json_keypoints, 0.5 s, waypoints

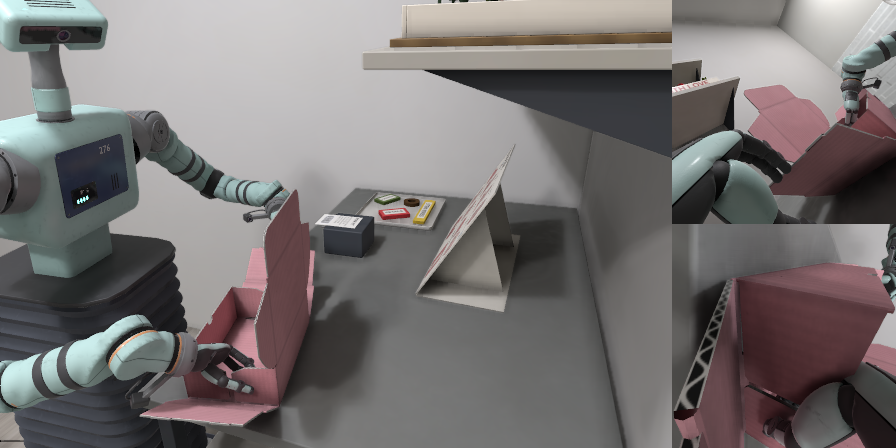R 522 -227 36, 81 -1 -59, -6 99 -9, 0, tips 13 31 103, 17 40 104, 4 40 103. L 429 164 94, 36 -58 -73, -40 61 -68, 48, tips 12 -9 105, 17 -70 105, 4 -70 105. Base. Camera 842 -782 578, -26 88 -39, 96 27 -3
{"right": {"points": [425.2, -226.7, 106.8, 522.4, -237.4, 36.6, 521.3, -217.5, 34.8], "thumb": [13.2, 31.0, 102.6], "index": [17.4, 40.2, 103.7], "middle": [3.8, 40.3, 102.9]}, "left": {"points": [386.3, 234.3, 181.4, 415.9, 185.0, 70.8, 443.0, 143.8, 117.0], "thumb": [12.3, -9.4, 104.6], "index": [17.5, -69.6, 105.5], "middle": [3.5, -69.5, 105.0]}, "base": [0.0, 0.0, 0.000]}

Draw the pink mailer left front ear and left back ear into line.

{"right": {"points": [424.6, -227.4, 100.3, 522.6, -237.8, 31.1, 521.4, -217.9, 29.3], "thumb": [16.1, 62.1, 84.6], "index": [15.2, 19.3, 90.4], "middle": [4.4, 28.5, 95.0]}, "left": {"points": [385.7, 210.8, 145.1, 423.8, 147.6, 44.6, 446.4, 112.5, 98.1], "thumb": [12.5, -9.1, 105.0], "index": [17.8, -69.5, 105.7], "middle": [2.8, -69.7, 105.4]}, "base": [-0.7, 0.4, 0.000]}
